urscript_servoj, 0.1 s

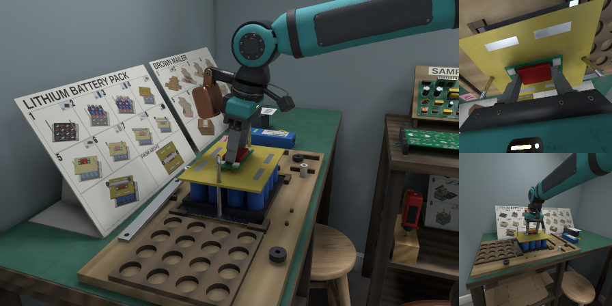R joints -7 -9 113 0 65 0, 597 67 930, 19 2 -98, -12 99 0, 59. Camera 289 711 1217, 42 -83 -38, -90 -45 -1
servoj([-0.1239, -0.1586, 1.9642, -0.0001, 1.1369, 0.0072])
rq_move(118)

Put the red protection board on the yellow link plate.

servoj([-0.1240, -0.1573, 1.9744, -0.0001, 1.1245, 0.0073])
rq_move(139)
